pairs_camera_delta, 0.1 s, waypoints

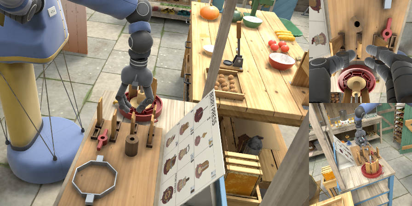R -78 14 1083, -13 81 58, -99 -17 2, 20, tips 0 -22 177, 15 21 178, -15 20 178. Base. Camera 1689, 10 -81 -58

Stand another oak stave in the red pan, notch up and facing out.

position x=-1 y=+3 z=+2 rotation rx=-0.1 ry=+0.0 rz=-0.2 grip=-1 thumb thumb_x=+0 thumb_y=+0 thumb_z=+0 index index_x=+0 index_y=+0 index_z=+0 middle middle_x=+0 middle_y=+0 middle_z=+0 | base forward=+0 left=+0 turn_left=+0.0
